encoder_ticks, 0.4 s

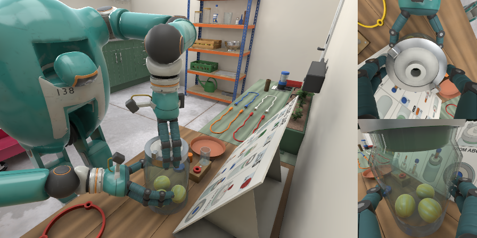R joints 34 42 -57 100 133 8 3, 491 -17 838, 64 74 -18, 75 -66 0, 117, tips 0 -68 146, 12 66 147, -12 66 147. L joints 93 27 -72 75 -92 89 -155, 498 -7 941, 0 0 -100, -75 66 0, 105, tips 0 60 146, 12 -61 147, -12 -61 147. Torso joints 482. Base. Camera 740 -313 1221, -49 74 -47, 83 56 2
2431,2529,1397,3191,3563,2145,2080,117,0,-68,146,12,66,147,-12,66,147,3104,2353,1225,2899,996,3064,288,105,0,60,146,12,-61,147,-12,-61,147,482,0,0,2048

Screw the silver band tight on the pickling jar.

2372,2581,1435,3249,3543,2114,2086,126,0,-77,145,12,74,147,-12,74,147,3130,2365,1241,2900,1018,3090,313,102,0,55,146,12,-58,147,-12,-57,146,483,0,0,2048
